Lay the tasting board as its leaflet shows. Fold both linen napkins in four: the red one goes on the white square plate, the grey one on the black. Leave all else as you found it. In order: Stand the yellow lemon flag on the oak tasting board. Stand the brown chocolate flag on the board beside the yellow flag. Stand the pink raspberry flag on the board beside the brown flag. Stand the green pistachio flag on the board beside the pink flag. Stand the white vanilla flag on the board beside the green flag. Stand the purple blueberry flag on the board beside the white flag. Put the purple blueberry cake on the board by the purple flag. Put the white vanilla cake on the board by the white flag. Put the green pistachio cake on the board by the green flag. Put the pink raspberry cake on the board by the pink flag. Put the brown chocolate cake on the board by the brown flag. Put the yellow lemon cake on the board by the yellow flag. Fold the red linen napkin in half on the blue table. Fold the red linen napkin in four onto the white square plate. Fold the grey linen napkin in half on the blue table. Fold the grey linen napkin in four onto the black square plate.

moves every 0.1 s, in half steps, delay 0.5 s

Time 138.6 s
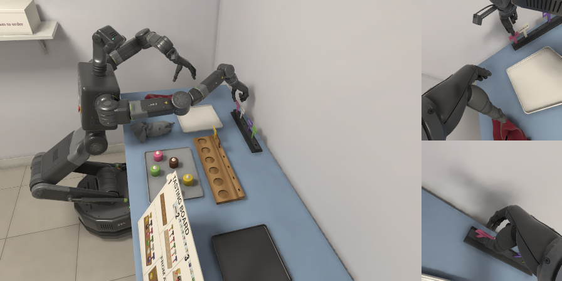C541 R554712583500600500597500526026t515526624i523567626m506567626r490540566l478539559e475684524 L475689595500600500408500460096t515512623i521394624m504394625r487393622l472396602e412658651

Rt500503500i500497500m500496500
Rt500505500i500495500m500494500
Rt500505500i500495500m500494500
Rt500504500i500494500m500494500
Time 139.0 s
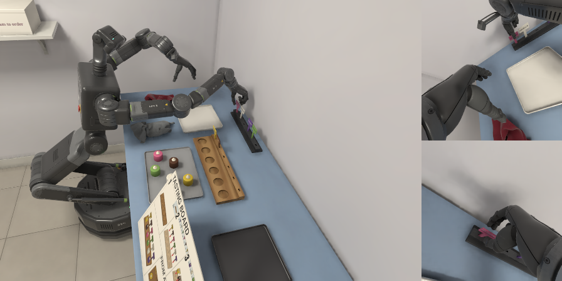C541 R554716583500600500597500526026t515526624i523567626m506567626r490540566l478539559e476687523 L475689595500600500408500460096t515512623i521394624m504394625r487393622l472396602e412658651

Rt500504500i500494500m500494500
Rt500504500i500494500m500494500
Rt500504500i500494500m500494500
Rt500505500i500494500m500494500
Rt500505500i500495499m500496499
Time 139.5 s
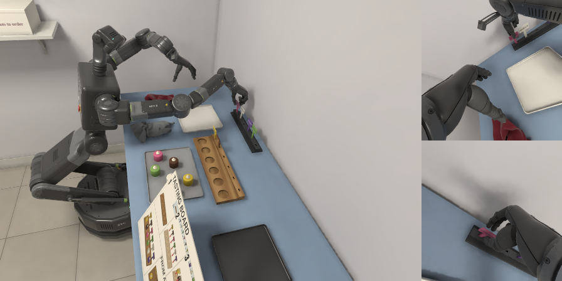C541 R554716583500600500597500526017t515531624i523563626m506562626r490540566l478539559e476687523 L475689595500600500408500460096t515512623i521394624m504394625r487393622l472396602e412658651

Rt500503499i500497499
Rt501511496i499495498m499495497r500501498l501500498
Rt502518493i498492497m499491495r500500497
Rt503520492i497491496m499490494r500500497l501500497
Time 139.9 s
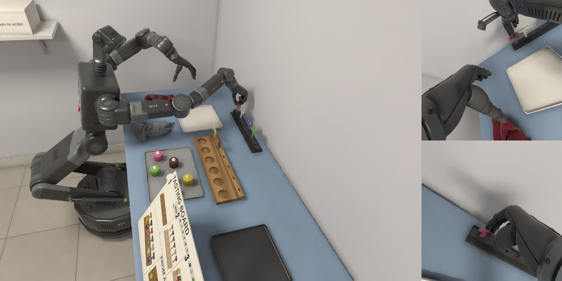C541 R554716583500600500597500526005t515535624i524556626m506554626r490540566l478539559e476687523 L475689595500600500408500460096t515512623i521394624m504394625r487393622l472396602e412658651

Rt502520492i497490496m499489494r500500497
Rr500500497l501500498
Rm498490495r500500497l500500498
Rr500500497l500500498
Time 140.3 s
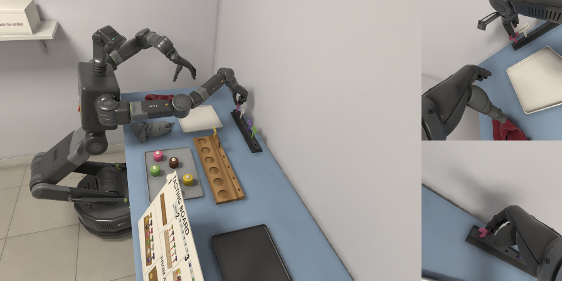C541 R554716583500600500597500526001t515537625i524553626m506552626r490540565l478539559e476687523 L475689595500600500408500460096t515512623i521394624m504394625r487393622l472396602e412658651

R496496501
R496486501r500501497l500501498
R496474499
R496464499
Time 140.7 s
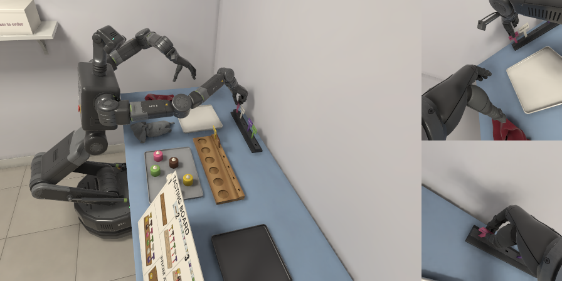C541 R554716583500600500597500526000t515538624i523552625m507552625r490540561l479539556e476687523 L475689595500600500408500460096t515512623i521394624m504394625r487393622l472396602e412658651

R496460501r500501499l500501499
R496462501
R496468501
R498480498r499501499l500501499
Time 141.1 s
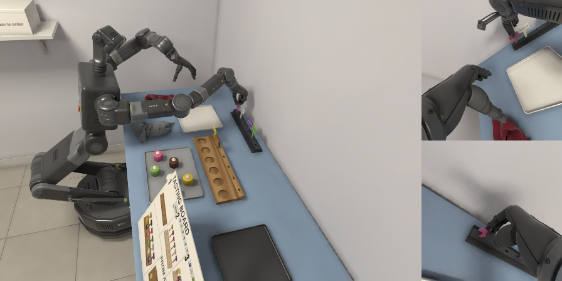C541 R554716583500600500597500526000t514538624i523552625m505552625r490540558l479540553e475687523 L475689595500600500408500460096t515512623i521394624m504394625r487393622l472396602e412658651

hold
hold
hold
R493498481e507504475
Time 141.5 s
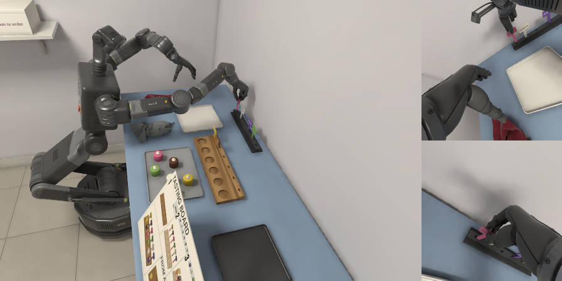C541 R554708583500600500597500526000t514538624i523552626m505552625r490541557l478541552e475682525 L475689595500600500408500460096t515512623i521394624m504394625r487393622l472396602e412658651

R489498463
R489498447
R487498443
R486496437502498500500
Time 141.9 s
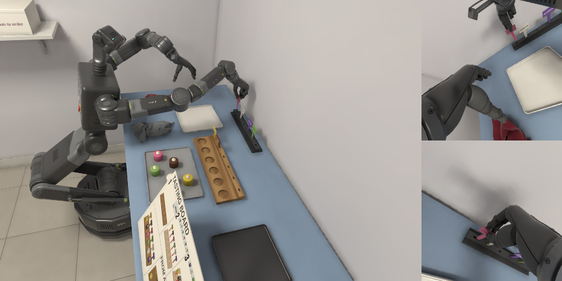C541 R554706583500600500597500526000t514538624i523552626m505552625r490542556l478542551e474681526 L475689595500600500408500460096t515512623i521394624m504394625r487393622l472396602e412658651

R485498433
R485498427
R484498423500498500500
R483496419
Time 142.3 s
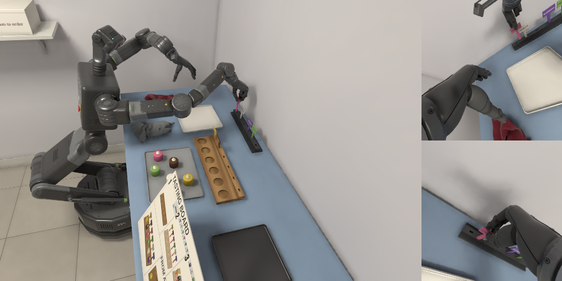C541 R553706576500600500597500526000t514538624i523552626m505552625r490542556l478542551e477683517 L475689595500600500408500460096t515512623i521394624m504394625r487393622l472396602e412658651

R481496420500498500500e492510422
R481496416
R483496414502498500500
R482496412
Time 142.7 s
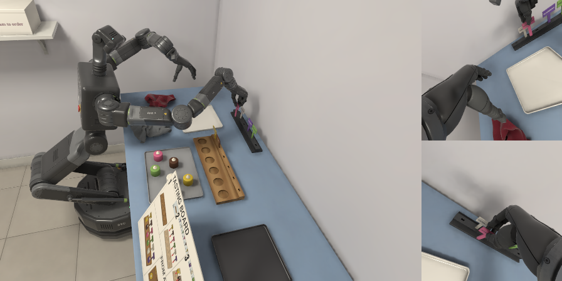C541 R550706562501600501596499527000t514538624i523552626m505552625r490542556l478542551e478688502 L475689595500600500408500460096t515512623i521394624m504394625r487393622l472396602e412658651

R480498412500498500500
R481496414500498500500
R481496414500498500500
R483496415
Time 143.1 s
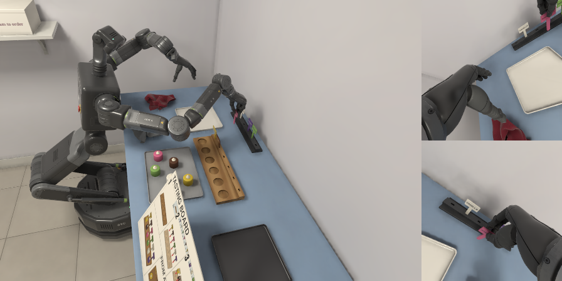C541 R547706544502600501596498528000t514538624i523552626m505552625r490542556l478542551e477691485 L475689594500600500408500460096t515512623i521394624m504394625r487393622l472396602e412658651

R483498417500498500500
R483496419
R484496423502498500500e463494444
R485496427
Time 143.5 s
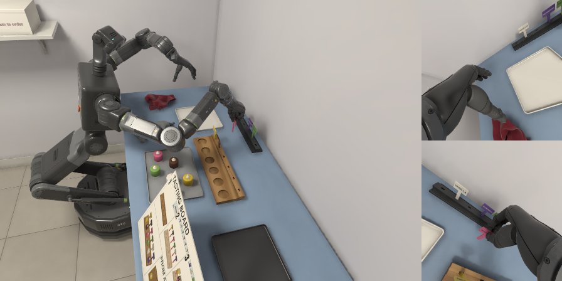C541 R544706526502600502596497529000t514538624i523552626m505552625r490542556l478542551e471694469 L475689594500600500408500460096t515512623i521394624m504394625r487393622l472396602e412658651

R485496429
R486496437500498500500
R487496443
R488498451
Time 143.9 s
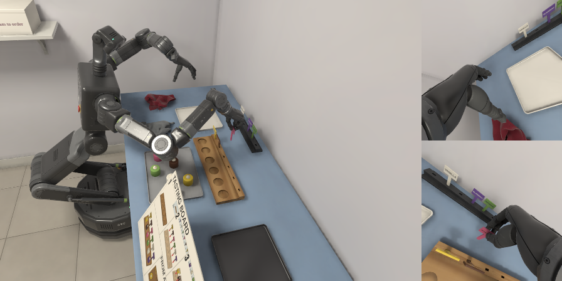C541 R541706509502600502595497530000t514538624i523552626m505552625r490542556l478542551e464695457 L475689594500600500408500460096t515512623i521394624m504394625r487393622l472396602e412658651

R488498457
R486502472t502519493i497489496r500501500
R484508488
R482512498
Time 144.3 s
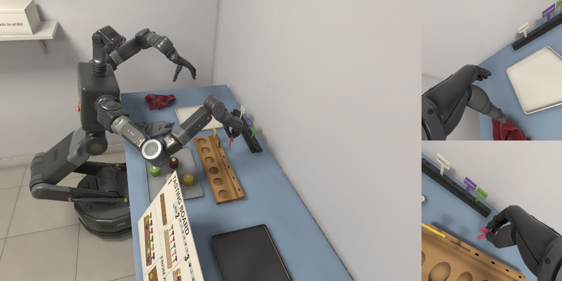C541 R538706495503600503595496532000t514538624i523552626m505552625r490542556l478542551e457693447 L475689594500600500408500460096t515512623i521394624m504394625r487393622l472396602e412658651

R480514499
R479516497
R484512498
R490506499
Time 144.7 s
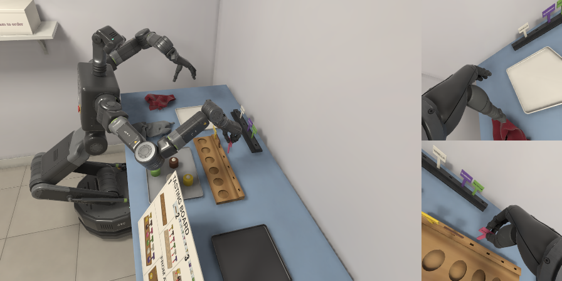C541 R536707487503600503595497532000t514538624i523552626m505552625r490543556l478542551e452693442 L475689594500600500408500460096t515512623i521394624m504394625r487393622l472396602e412658651

hold
hold
hold
hold
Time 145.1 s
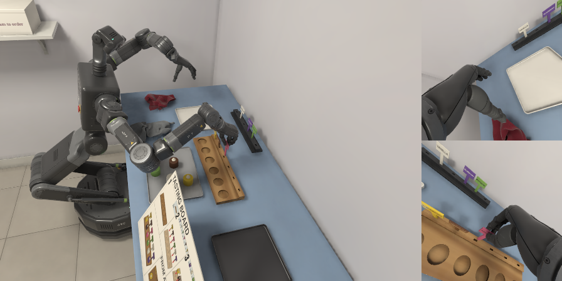C541 R533710486503600503595497532000t514538624i522552626m505551625r490543556l478542551e448693438 L475689594500600500408500460096t515512623i521394624m504394625r487393622l472396602e412658651

R498496502500500498500
hold
R498496502
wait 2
R496498501504500499500
R496498501506502499500t501520492
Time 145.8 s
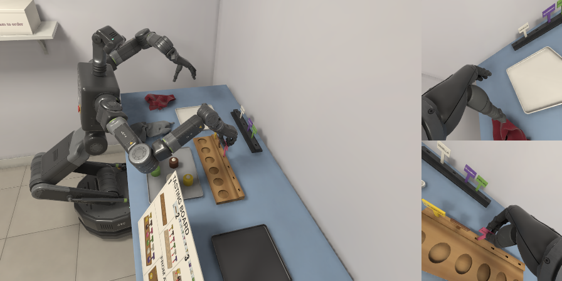C541 R532711486503600503595496532000t514538624i522552626m505551625r490543556l478542551e447692437 L475689594500600500408500460096t515512623i521394624m504394625r487393622l472396602e412658651

R496500499506502499500
R496500501506502499500
hold
hold
hold
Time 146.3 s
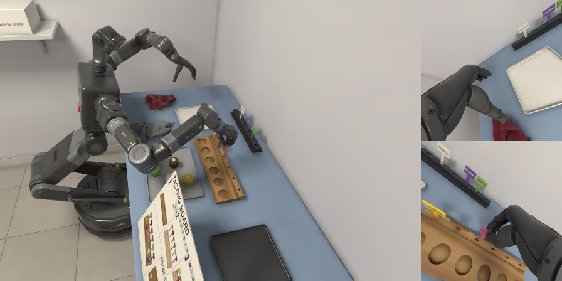C541 R532711487503600505595495531000t514538624i522552626m505551625r490543556l478542551e447692437 L475689594500600500408500460096t515512623i521394624m504394625r487393622l472396602e412658651

R500498500
R502500500
R500502500
R498504500
R496506501
R496508501
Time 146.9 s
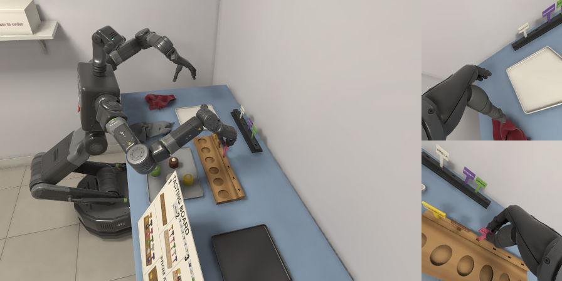C541 R532711487504600508595494530000t513538624i522552626m505552626r490543556l478542551e445692436 L475689594500600500408500460096t515512623i521394624m504394625r487393622l472396602e412658651

R496512501
R498516500
R500518500
R500520500
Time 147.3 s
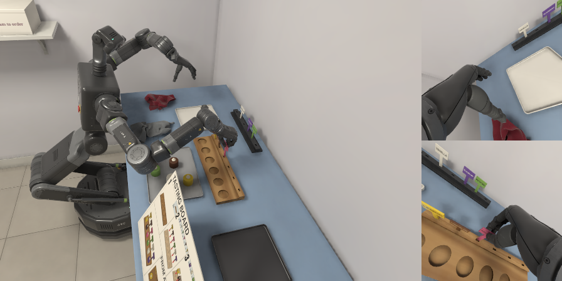C541 R533712486504600508595494530000t513538624i522552626m505552626r490543556l478542551e445692436 L475689594500600500408500460096t515512623i521394624m504394625r487393622l472396602e412658651

hold
hold
hold
hold
